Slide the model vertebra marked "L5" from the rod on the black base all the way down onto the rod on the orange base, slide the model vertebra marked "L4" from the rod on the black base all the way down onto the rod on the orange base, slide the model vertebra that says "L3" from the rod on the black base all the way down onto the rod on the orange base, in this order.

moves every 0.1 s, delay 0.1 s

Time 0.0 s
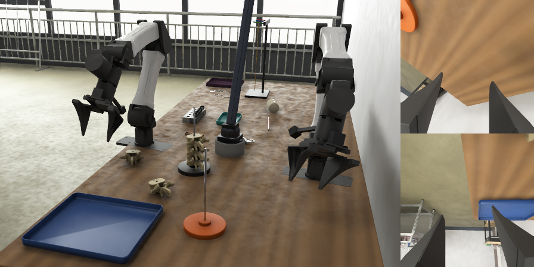C520 R425607533476579444597515481075 L561609466470586459593535505075

hold
R506499499499498499500
R516497498497495498495
R529495498496493498500
R540494499497493498496
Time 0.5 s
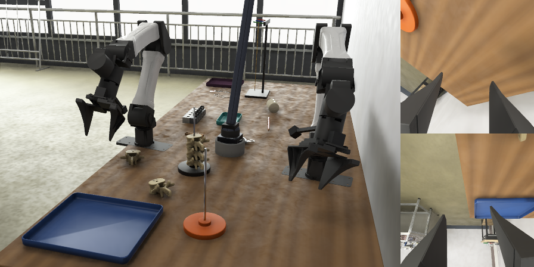C520 R428606533480578441598514484070 L561609466470586459593535505075

R548494500498493498500
R553494502497493498500
R555493506495491497500
R555492509494489497500
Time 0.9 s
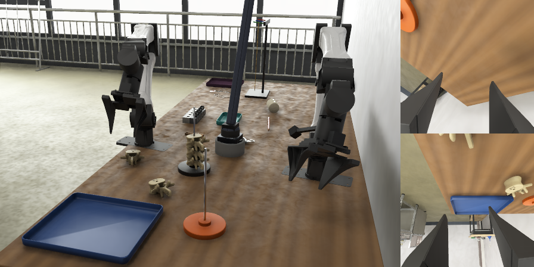C520 R448603532489575435599510494066 L561609466470586459593535505075

R553493514494486496500
R553495518493484496497
R550497522492483495500
R545498523491483495500
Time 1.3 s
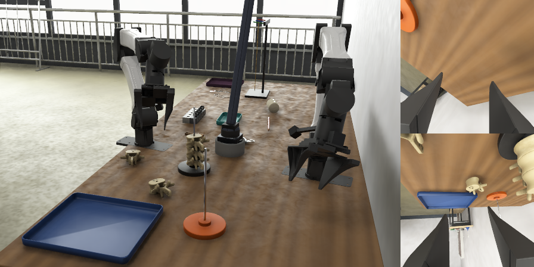C520 R470600538507568427599504514063 L561609466470586459593535505075

R539498523491484496500
R534498522492486496500
R529499519494488497500
R524501517495490497500
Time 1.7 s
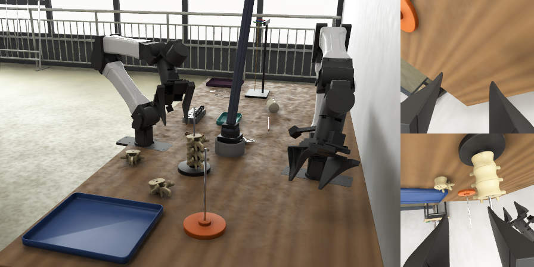C520 R485599547528559424594501534063 L561609466470586459593535505075

R519502512496492498500
R514503508497495498500
R509503504498497499500
R504502501
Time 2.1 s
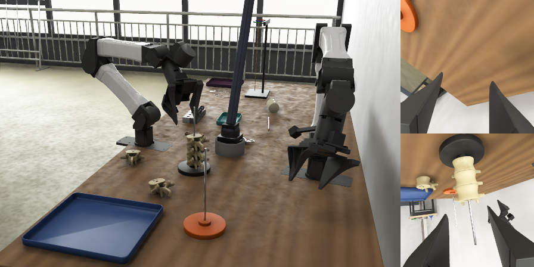C520 R492600551536554424590500543063 L561609466470586459593535505075

hold
hold
R501501500
R502505494500499499500
R504509489500499498500
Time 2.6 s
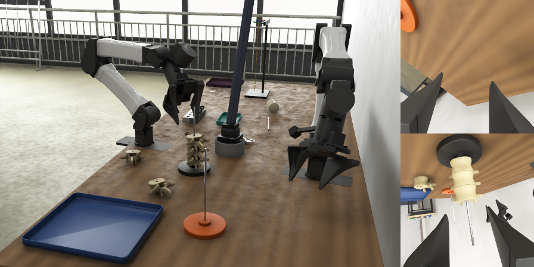C520 R493600551537554424590500544063 L561609466470586459593535505075

R505513486
R505511486500499498500
R505509488
R503509491
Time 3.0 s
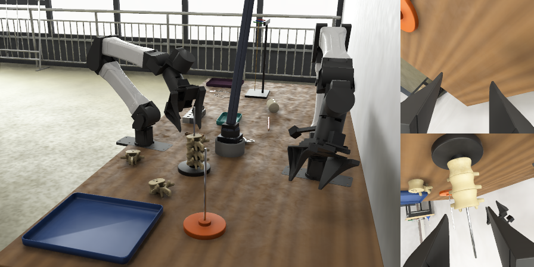C520 R495604546539553425589497545063 L561609466470586459593535505075

hold
R500502498
hold
hold
R503504495501500500500
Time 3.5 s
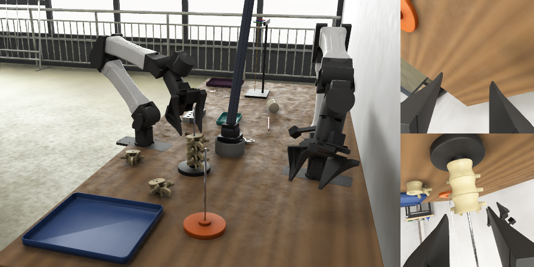C520 R495606544539553425589497545063 L561609466470586459593535505075

R505508491
R506509489
R506509489
R505507490
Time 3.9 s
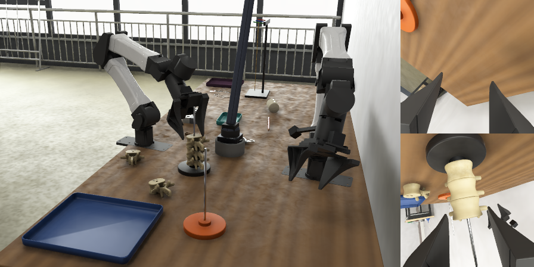C520 R497608541539553425589497545063 L561609466470586459593535505075

R503506492
hold
hold
hold
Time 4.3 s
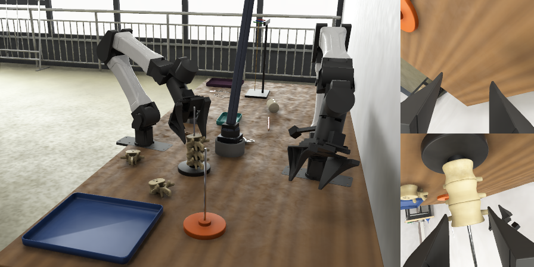C520 R498610538539553425589497545063 L561609466470586459593535505075

R500501500501500500480
hold
R500501500
hold
hold
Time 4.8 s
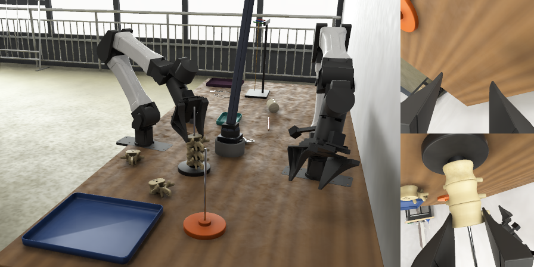C520 R498610538539554425589497545047 L561609466470586459593535505075

R500500500500500500494
hold
hold
R500493499
R500485500
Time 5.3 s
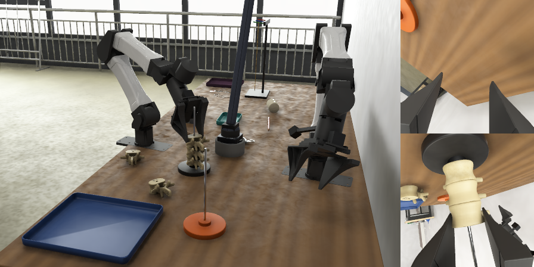C520 R498610538539554425589497545047 L561609466470586459593535505075

R500474500
R499465499
R500459500
R500456500
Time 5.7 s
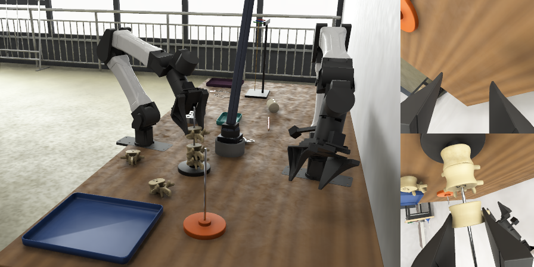C520 R498604538539554426589497545047 L561609466470586459593535505075

R500455500
R500455499
R500456495
R501458489
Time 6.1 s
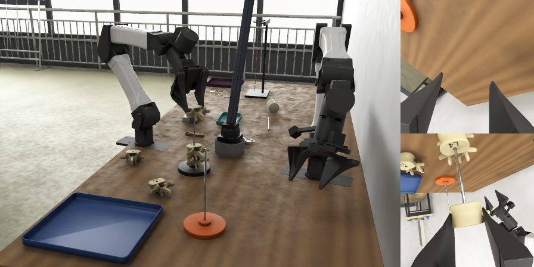C520 R498585538539554426589497545047 L561609466470586459593535505075

R502464472499502499500
R504471455498503499500
R505479445498503499500
R506483442498503499500
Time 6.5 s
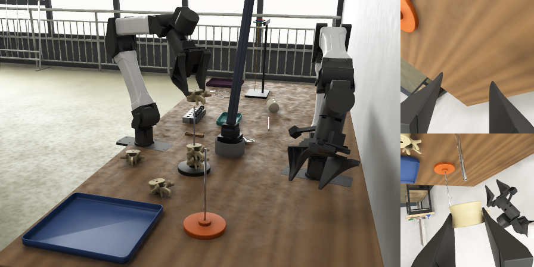C520 R498573528537555425590497543047 L561609466470586459593535505075

R505486441498503499500
R505488441498503499500
R505491441498503499500
R505493441499503499500
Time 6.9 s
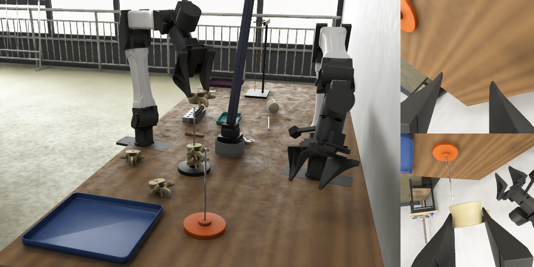C520 R500569509535555424592497540047 L561609466470586459593535505075

R505495441499503500500
R504495442498503500500
R504498445498503500500
R503500449499503499500
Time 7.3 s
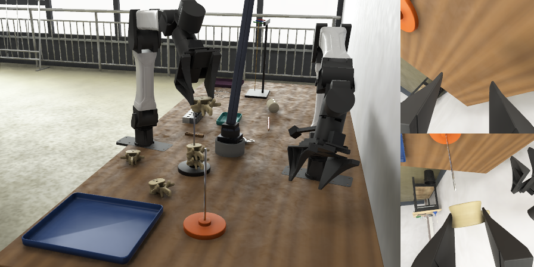C520 R503567483532554422593497536047 L561609466470586459593535505075

R503502455
R502504460500502500500
R502505468
R503506474499501500500
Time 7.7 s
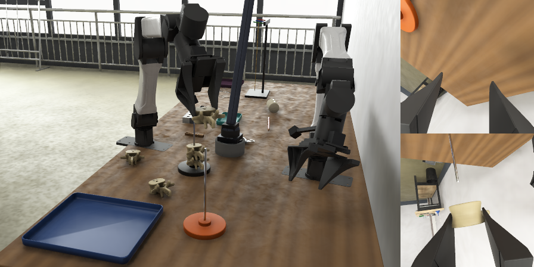C520 R504568466529554421594497533047 L561609466470586459593535505075

R502508484
R501508492
R500503496
hold
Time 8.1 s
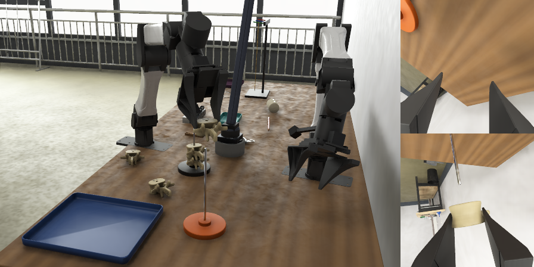C520 R505572459528554421595497532047 L561609466470586459593535505075

hold
R499501497
R498506496497500499500
R497510496
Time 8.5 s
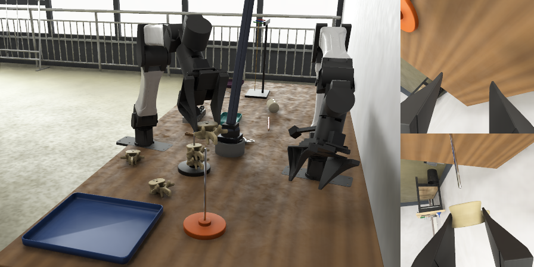C520 R505574459528554421595497532047 L561609466470586459593535505075

R498508497497500499500
R500505498
R500503499
R498503498
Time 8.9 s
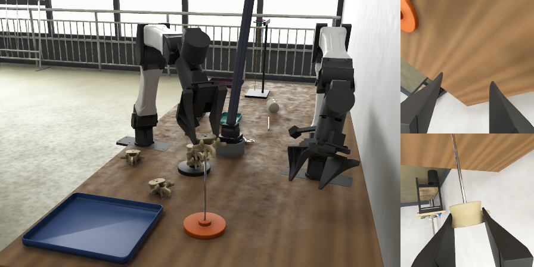C520 R505580458528554421595497532047 L561609466470586459593535505075

R500503499
R500500499
R498496498
hold
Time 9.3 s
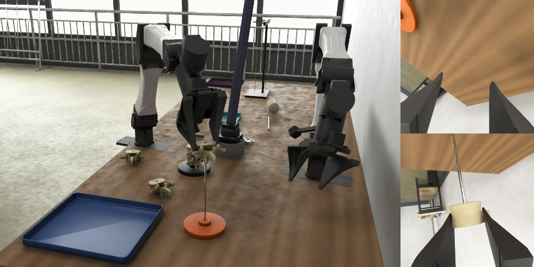C520 R505584458528554420595497532047 L561609466470586459593535505075

hold
R500501498
R500510498
R499521498
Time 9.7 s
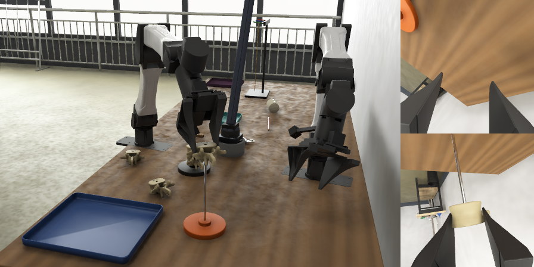C520 R505586458528553420595497532047 L561609466470586459593535505075

R499527498
R500531498
R499532497
R501534497498500500500
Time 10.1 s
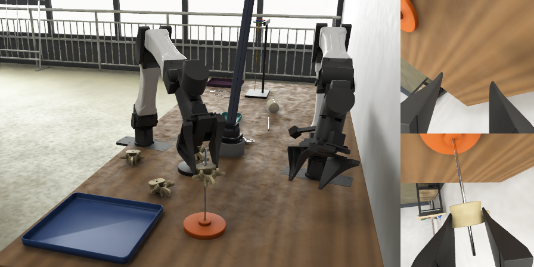C520 R504598458528554420595497532047 L561609466470586459593535505075

R501537496499500500500
R499537496
R499534496
R500528497499500500500
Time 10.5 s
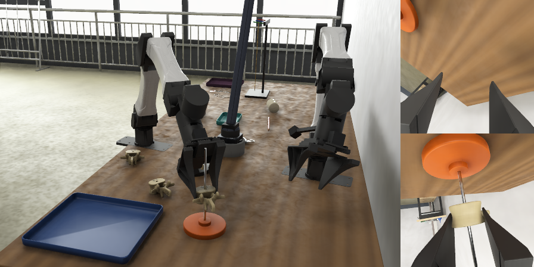C520 R505614458528554420595497532047 L561609466470586459593535505075

R500522497
R501516497
R500512497
R499509497
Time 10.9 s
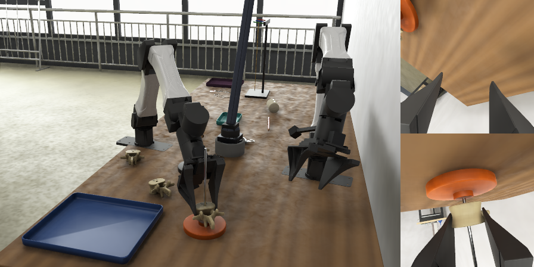C520 R505623458528554421595497532047 L561609466470586459593535505075

R501505498
R498503497
hold
hold
R500500500500500500500
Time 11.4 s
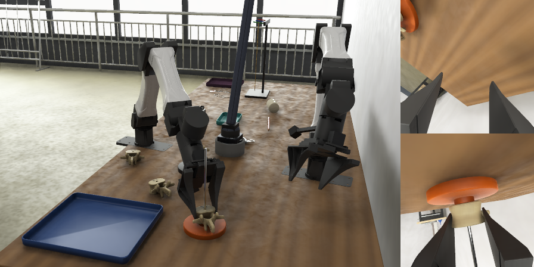C520 R505625458528553420595497532047 L561609466470586459593535505075

hold
hold
hold
R499501500500500500517
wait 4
